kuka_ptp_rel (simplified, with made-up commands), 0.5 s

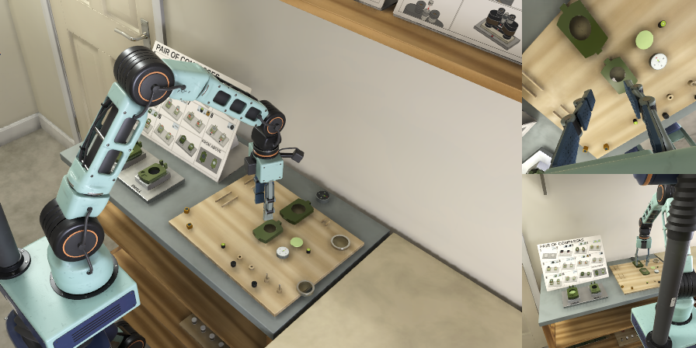R joints 11 28 1 103 0 49 14, 507 -88 96, 0 0 -100, -41 -91 0, 56. Torso joints 352. Base. Camera -271 -859 1147, 53 54 -65, 72 -69 2

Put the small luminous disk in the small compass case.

PTP_REL {A1 7.78, A2 7.13, A3 -2.53, A4 -10.04, A5 1.46, A6 2.79, A7 -5.89}
